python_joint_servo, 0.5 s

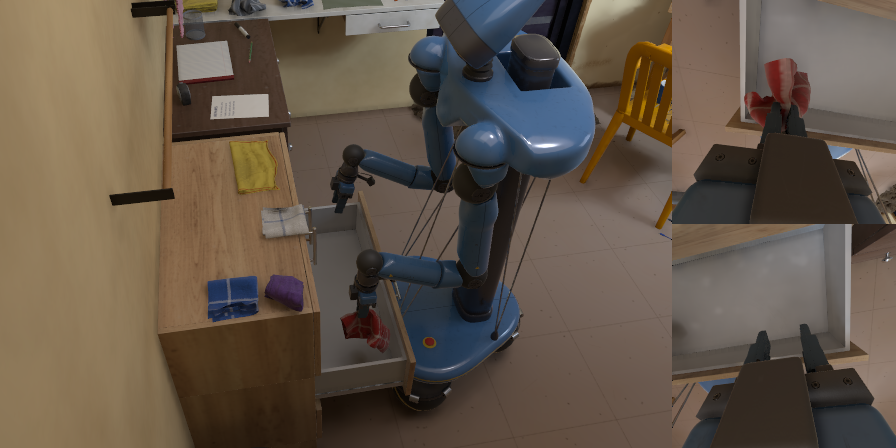R joints 15 -20 131 4 -98 -14, 343 -270 594, 24 1 -97, 0 -100 -1, 45. L joints -2 -13 126 0 -109 2, 352 205 591, 6 0 -100, 0 -100 0, 12. Torso joints 422. Base. Camera 643 1333 2124, -13 -70 -71, -98 17 1
right.servo_j([0.261, -0.358, 2.291, 0.070, -1.705, -0.247])
right.gripper.move(0.045)
left.servo_j([-0.038, -0.234, 2.202, 0.001, -1.909, 0.039])
left.gripper.move(0.012)
torso.move(0.422)
base.move(0.000, 0.000, 0.000)

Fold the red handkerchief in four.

right.servo_j([0.261, -0.350, 2.314, 0.070, -1.736, -0.244])
left.servo_j([-0.038, -0.226, 2.224, 0.001, -1.939, 0.039])
left.gripper.move(0.006)
torso.move(0.371)
